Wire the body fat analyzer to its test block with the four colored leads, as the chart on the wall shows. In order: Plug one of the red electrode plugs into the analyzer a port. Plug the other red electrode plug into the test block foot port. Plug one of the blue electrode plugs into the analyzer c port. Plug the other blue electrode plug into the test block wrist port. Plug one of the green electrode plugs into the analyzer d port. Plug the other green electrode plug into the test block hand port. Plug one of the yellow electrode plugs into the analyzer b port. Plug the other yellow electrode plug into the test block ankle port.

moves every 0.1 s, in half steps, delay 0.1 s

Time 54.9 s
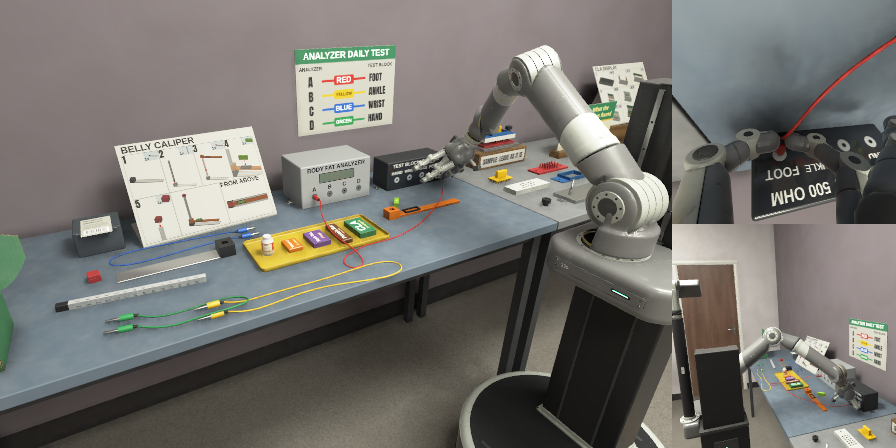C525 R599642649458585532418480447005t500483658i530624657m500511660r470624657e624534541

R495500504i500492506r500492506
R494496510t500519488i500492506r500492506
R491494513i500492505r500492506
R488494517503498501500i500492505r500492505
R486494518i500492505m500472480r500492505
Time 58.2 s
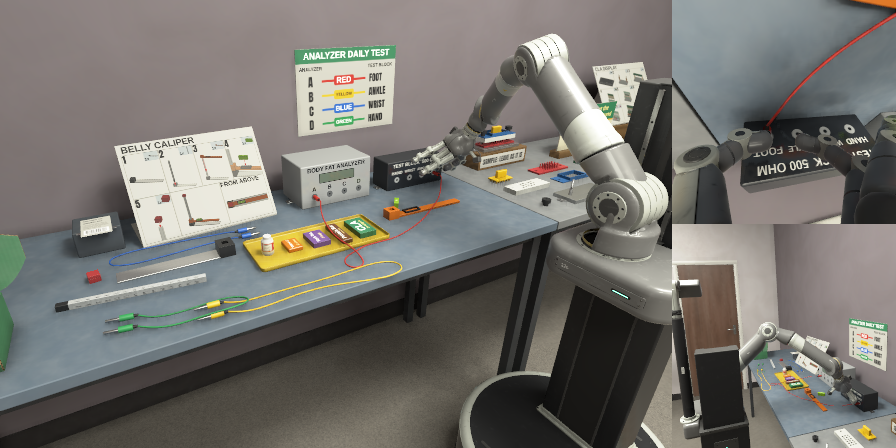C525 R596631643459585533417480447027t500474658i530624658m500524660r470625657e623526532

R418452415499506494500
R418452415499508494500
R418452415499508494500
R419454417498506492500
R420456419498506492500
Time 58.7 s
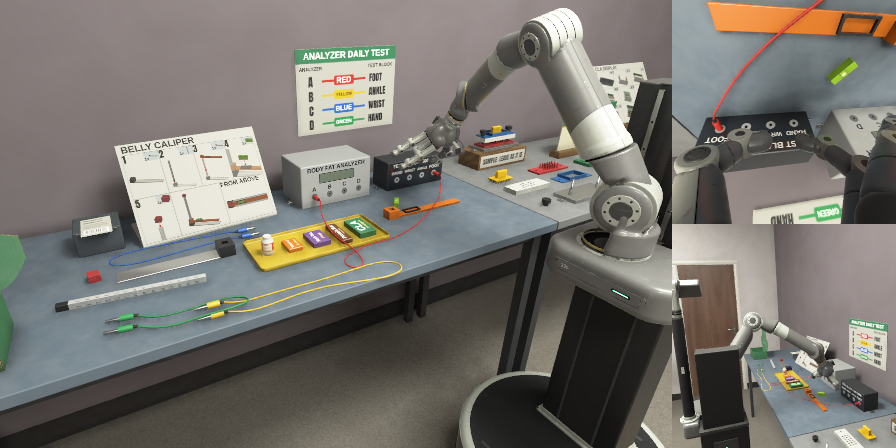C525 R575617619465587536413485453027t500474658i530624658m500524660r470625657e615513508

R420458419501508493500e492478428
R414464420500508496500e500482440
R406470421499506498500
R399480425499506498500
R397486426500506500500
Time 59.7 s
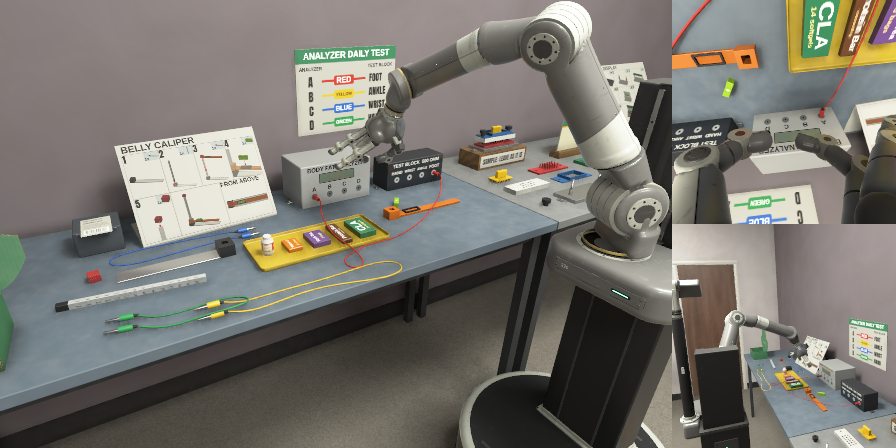C525 R524603576474588540407488464027t500474658i530624658m500524660r470625657e602512476

R398486428501504502500
R399488429501504502500
R400488429501504502500
R413490436501504502500
R430492448499504503500
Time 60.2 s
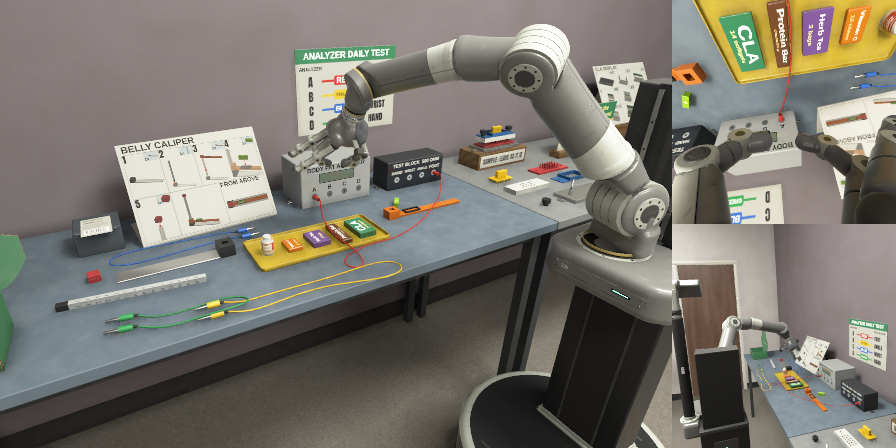C525 R494599554474587541406487469027t500474658i530624658m500524660r470625657e587524464

R459494471
R484498490
hold
hold
hold
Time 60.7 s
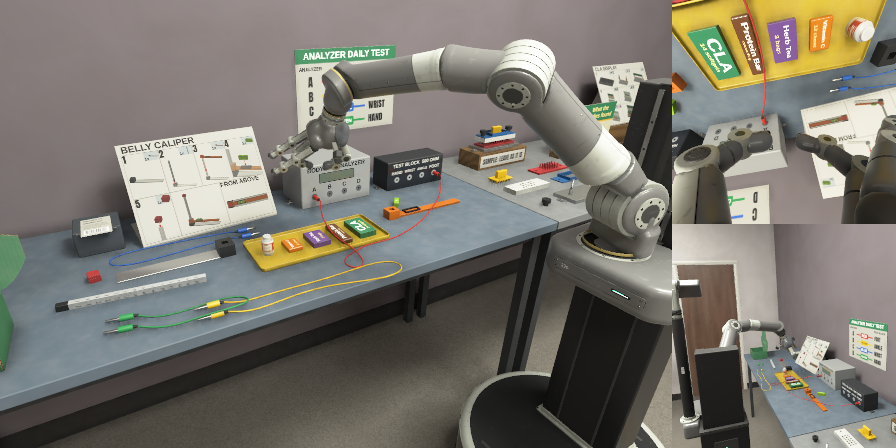C525 R486598549474587541405486471027t500474658i530624658m500524660r470625657e584527463

B506500500
B517500499
B531500499
R496502497 B543500499
B552500498
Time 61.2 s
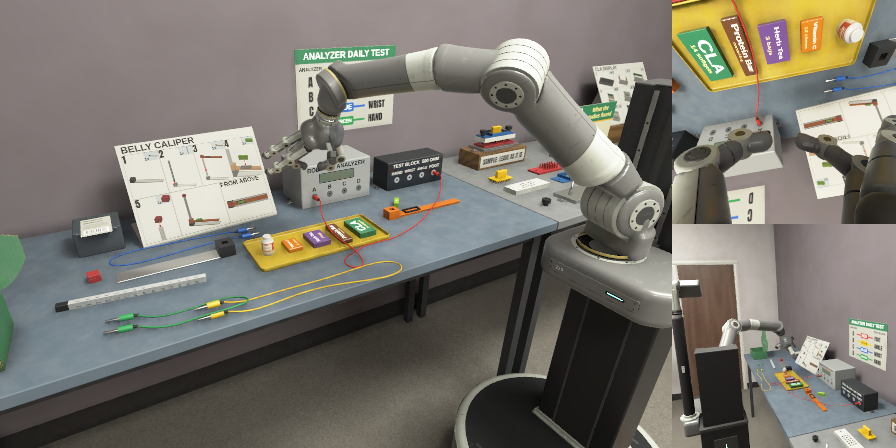C525 R480598546474587541405485471027t500474658i530624658m500524660r470625657e578527460

B558500497
B560500497
B558500498
B552500498
B543500498
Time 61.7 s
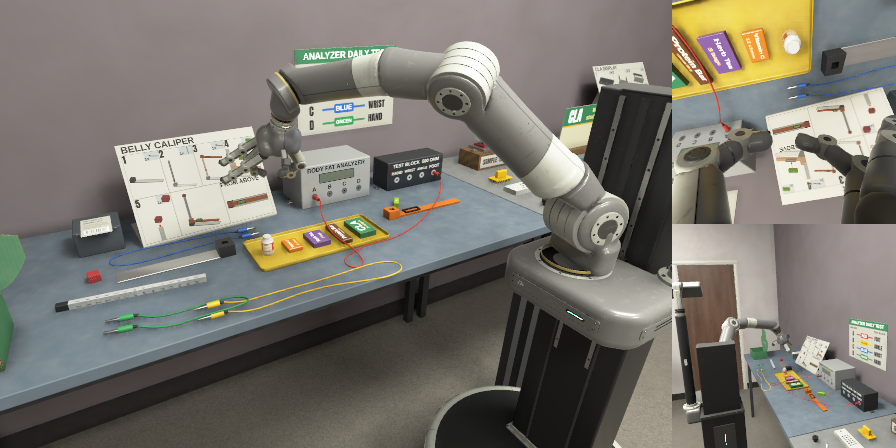C525 R453598532475587541405486471027t500474658i530624658m500524660r470625657e551527446

B532500498
B518500499
R503498501500500500500
hold
hold
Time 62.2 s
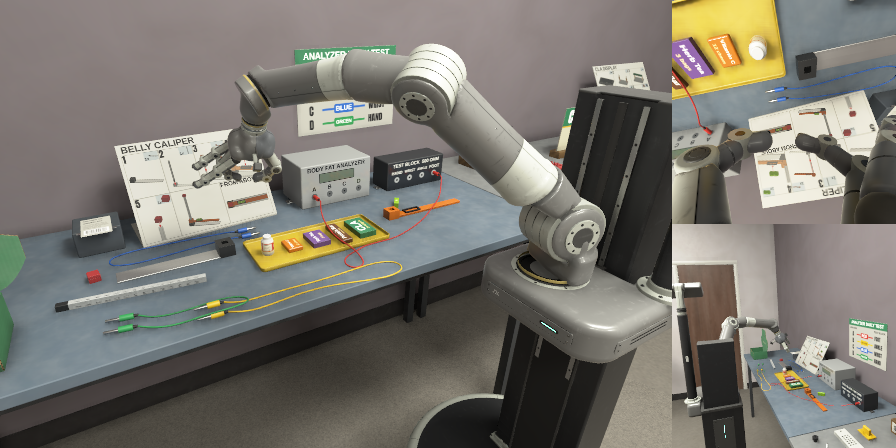C525 R441598526475587542405486472027t500474658i530624658m500524660r470625657e538527439

hold
R500500500
hold
hold
hold
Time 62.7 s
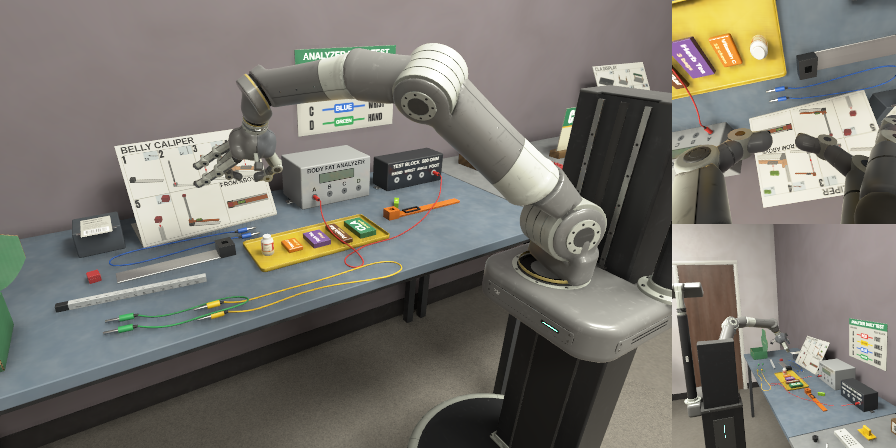C525 R441598526475587542405486472027t500474658i530624658m500524660r470625657e538527439

R496518506498500501500t500492500m500508500
R494538514496498500500
R490560525494496501500m500506500
R485574529490496503500t500497500
R484586535488494503500
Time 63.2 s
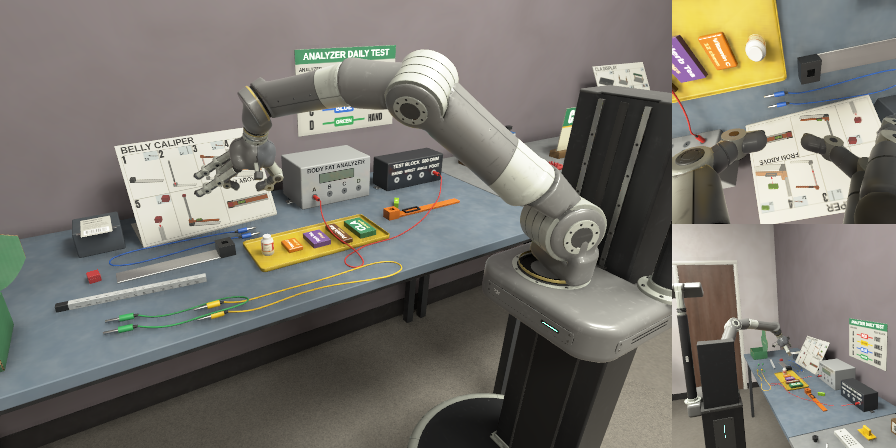C525 R439608530474589538406485471041t500467658i530624658m500531660r470625657e535530443

R483596537488494503500
R485590537490494503500
R486578531490494503500
R489558523493496504500
R493542517495498503500
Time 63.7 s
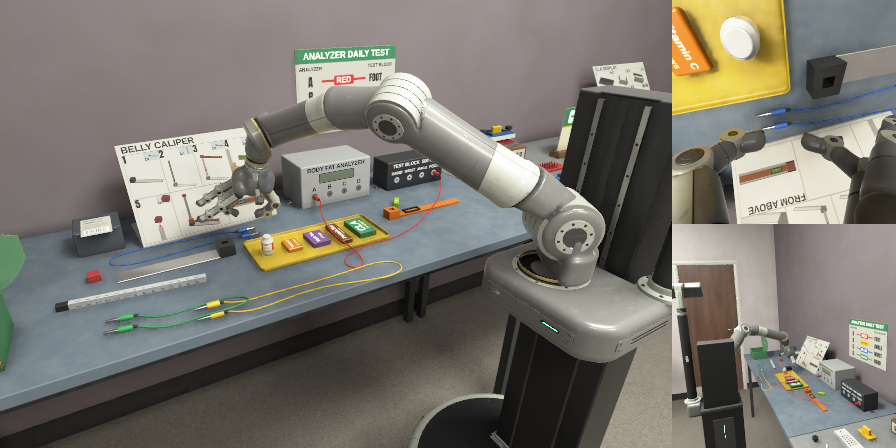C525 R435631539472592528407481469042t500466658i530624658m500531660r470625657e528540458

R495522509
hold
hold
hold
hold
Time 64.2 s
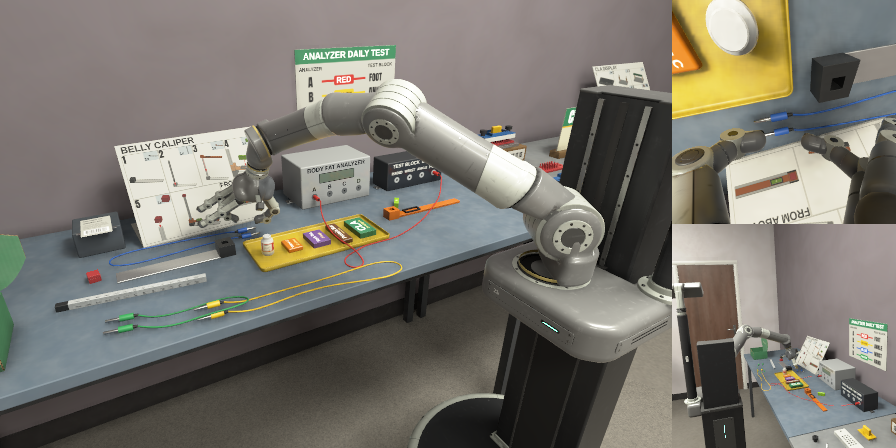C525 R434635540470592526408479468042t500466658i530624658m500531660r470625657e527543462

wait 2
R498512501
R497524504e491516500
R495528504
R495526504
R497526504
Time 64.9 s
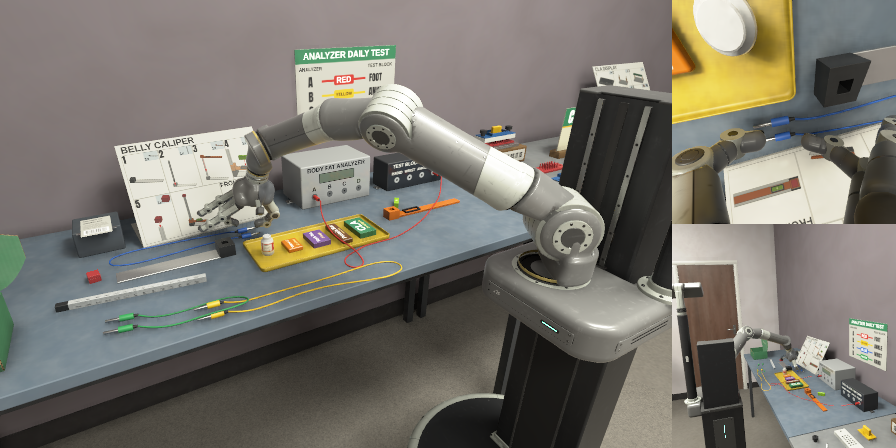C525 R433640541471592526407479468042t500466658i530624658m500531660r470625657e525546462

R497530504
R497528504
R498524505
R493516512500502500500
R487506520500506500500
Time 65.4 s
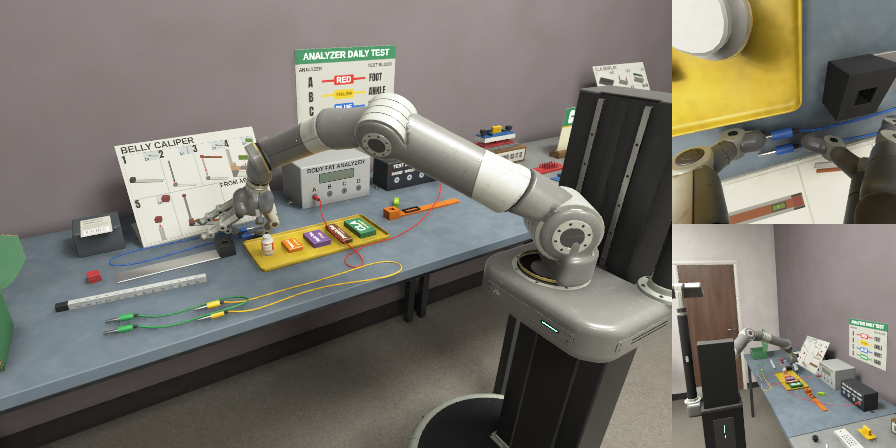C525 R433647542471592526407479468042t500466658i530624658m500531660r470625657e524550464

R484500521500508500500
R482500522501506502500
R479500521501506502500
R482500518500508500500
R488502512
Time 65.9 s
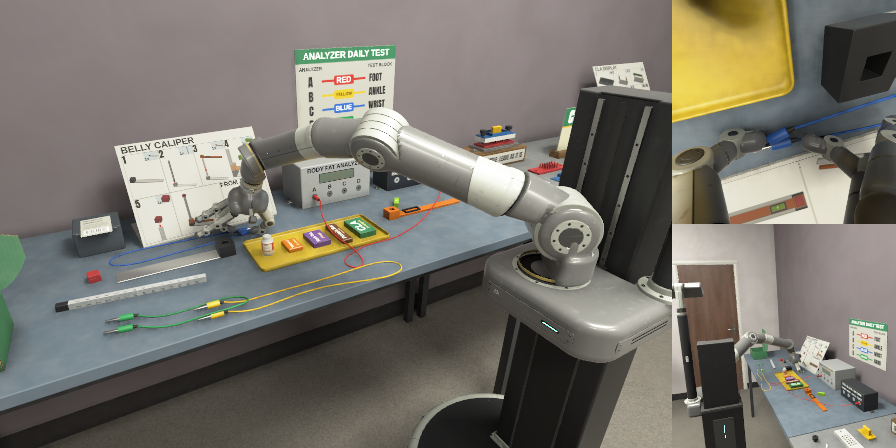C525 R428648548472592528406479474042t500466658i530624658m500531660r470625657e521558468

hold
R500500500
hold
hold
hold
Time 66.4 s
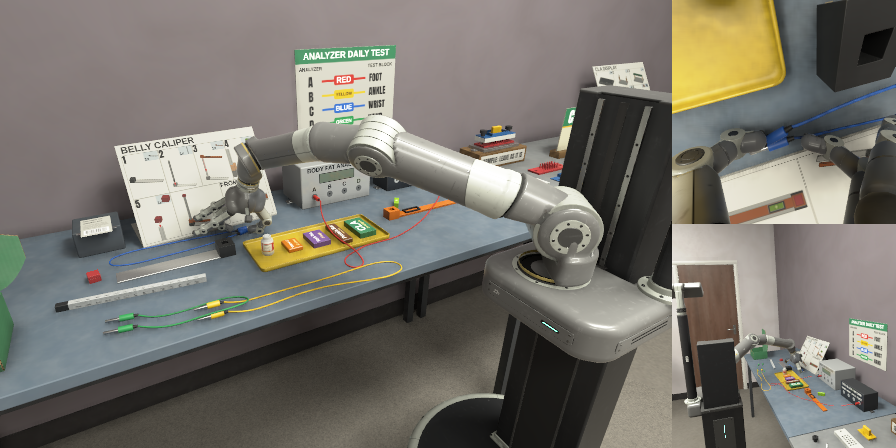C525 R427648549473592528405480476042t500466658i530624658m500531660r470625657e520561470

hold
R502500499498494496500t500507500m500495500
R504500500498488492500
R505500502497486490500m500495500
R504500500497486490500m500495500
R505502502497486490500t500502500m500495500
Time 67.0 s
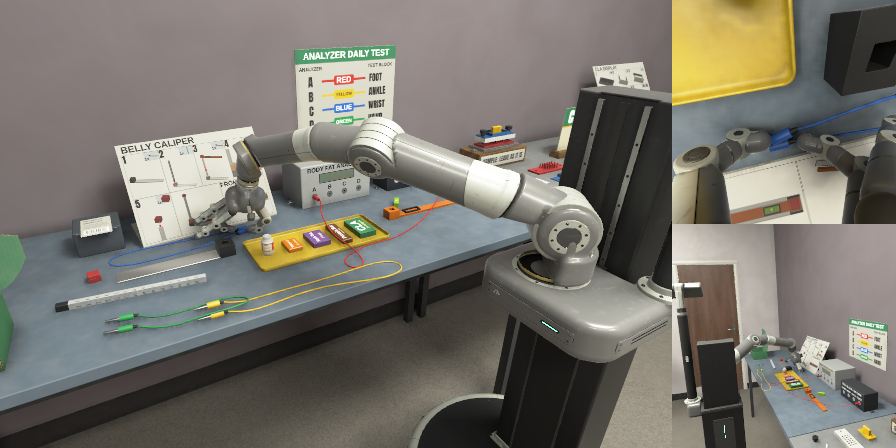C525 R428648549477594524407486467030t500473658i530624658m500526660r470625657e521563473

R504502500496486491500t500502500m500495500
Rt500503500m500495500
R501498502499498498500t500504500m500495500
Rt500504500m500495500
Rt500500499m500498499
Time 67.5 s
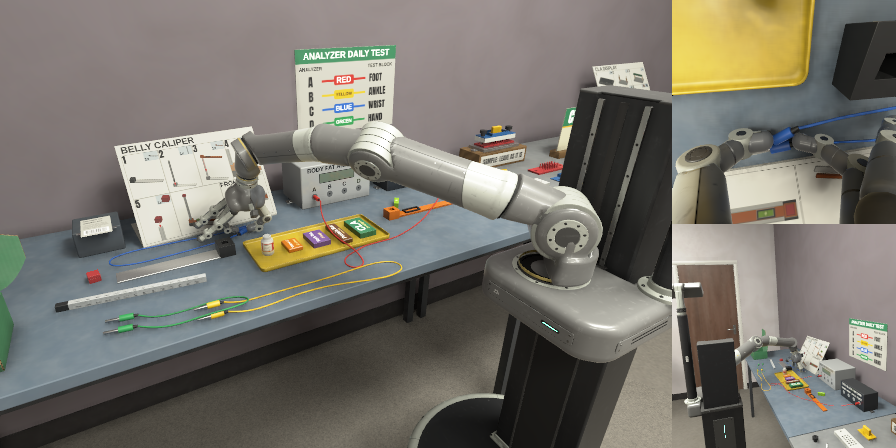C525 R428648549479595521409489461022t500475659i530624658m500520661r470625657e521566476

Rt500502498i500499501m500495497r500496504
Rt500504497i500494505m500492495r500493506
Rt500505497i500490508m500492496r500493506
Rt500507497m500490496r500492506
Ri500492506r500492506
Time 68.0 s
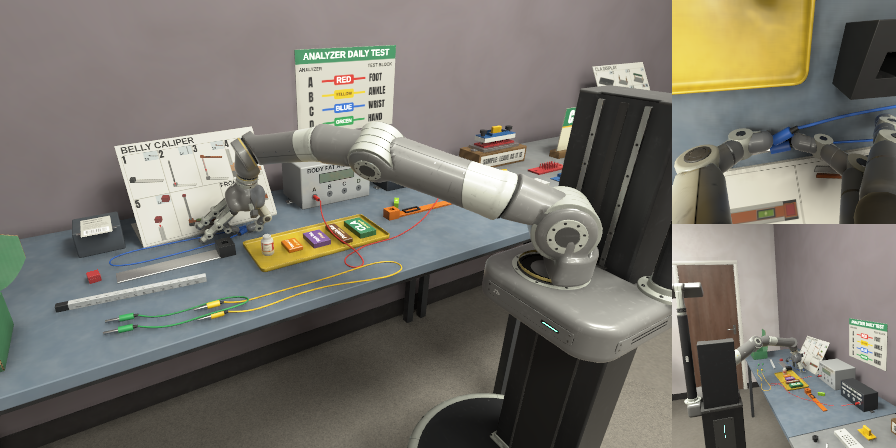C525 R428648549480596521409489461022t500474658i530615665m500520660r470617663e521566477

Ri500492505r500492506
Ri500492505r500492505
Ri500492505r500492505
Ri500492505r500493504
R500490500r500492504
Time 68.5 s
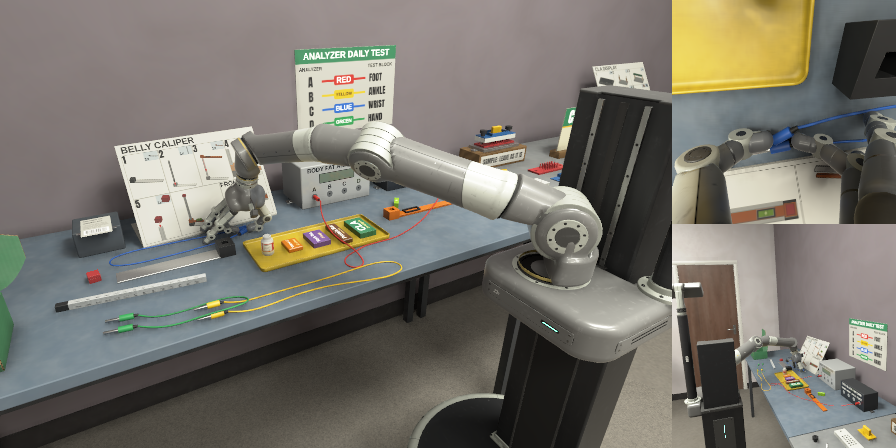C525 R428648549479596521409489461021t500475659i530608670m500519661r470606671e521566477

R503480501
R517470503r500494503
R534466506499500503500i500498501r500494502
R554468509498500505500
R570476510497498504500e530422479
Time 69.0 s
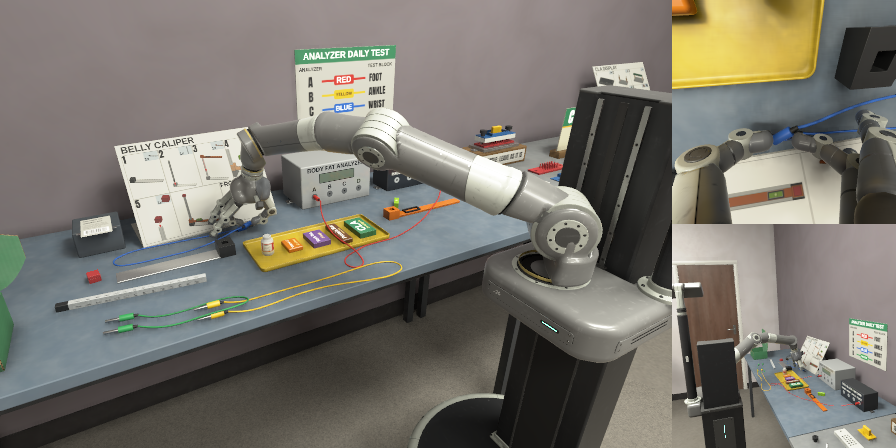C525 R435641551477595521409487461021t500475659i530600674m500519661r470595676e524554474

R577482511497494504500i500498500
R580488512497490504500
R582494513496484502500i500497501
R580498512496478502500i500496502
R576502518497476504500
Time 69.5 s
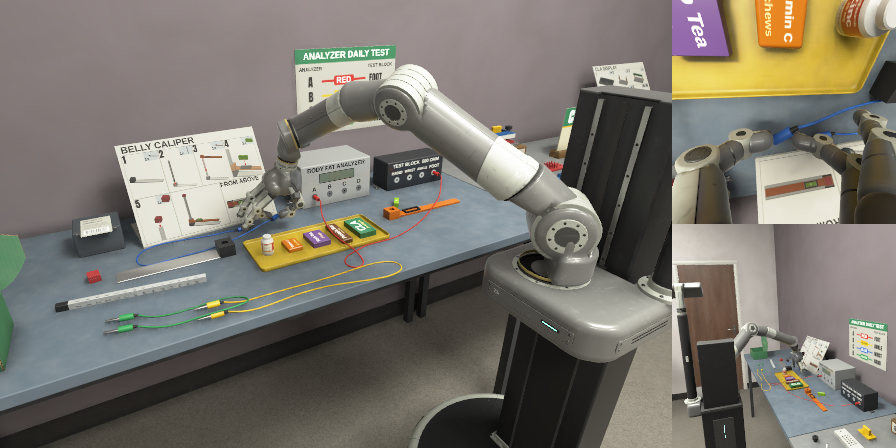C525 R455638554472595516414483452021t500475659i530597675m500519661r470594676e534538474

R571508527498476501500
R550522542498478501500
R527532556498480501500
R512534552499486498500
R502530537500494500500
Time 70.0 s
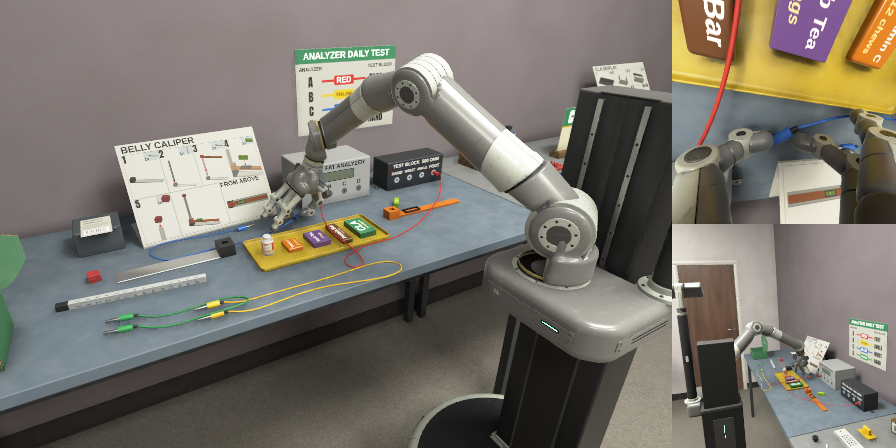C525 R468644566468595508427481435021t500475659i530594677m500519661r470594676e543536489

R497522521
R498514514500500500500
R499506507
hold
hold
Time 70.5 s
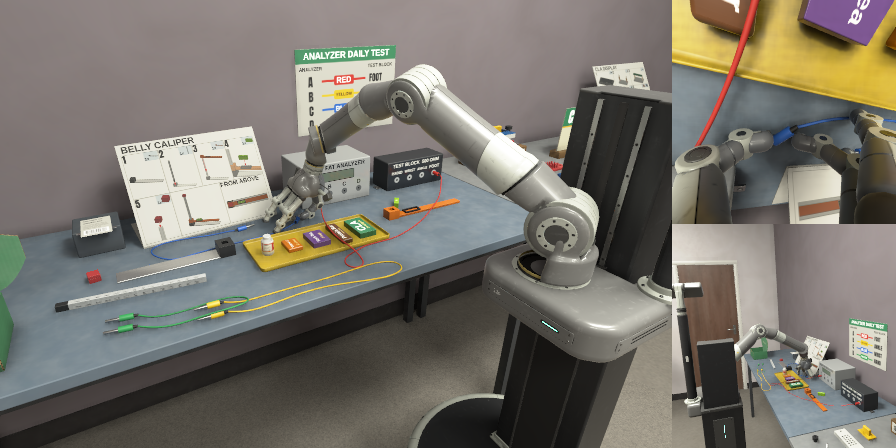C525 R468648569468595508427481434021t500475659i530594677m500519661r470594676e542540492

hold
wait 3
Ri500503498m500491496r500503499
Rt500503498i500515492m500496497r500515493
Rt500500499i500522487m500502499r500524486
Rt500499499i500525483m500505499r500520487
